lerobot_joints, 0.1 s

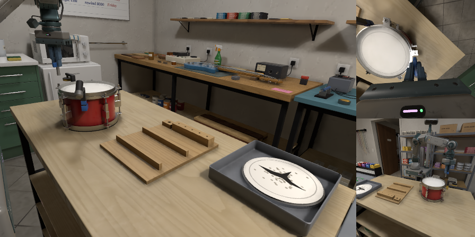R joints -25 48 56 75 -40 76 35, 396 494 232, 1 0 -100, -72 70 -1, 8. Torso joints 571. Base. Camera 197 -491 381, 60 70 -37, 77 -63 6
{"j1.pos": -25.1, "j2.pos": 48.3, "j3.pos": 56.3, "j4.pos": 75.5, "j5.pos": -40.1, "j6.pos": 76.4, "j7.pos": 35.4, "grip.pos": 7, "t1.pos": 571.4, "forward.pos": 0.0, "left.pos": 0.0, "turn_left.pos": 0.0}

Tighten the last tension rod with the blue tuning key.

{"j1.pos": -25.3, "j2.pos": 48.5, "j3.pos": 56.3, "j4.pos": 75.1, "j5.pos": -39.9, "j6.pos": 76.8, "j7.pos": 35.1, "grip.pos": 0, "t1.pos": 571.4, "forward.pos": 0.0, "left.pos": 0.1, "turn_left.pos": 0.0}
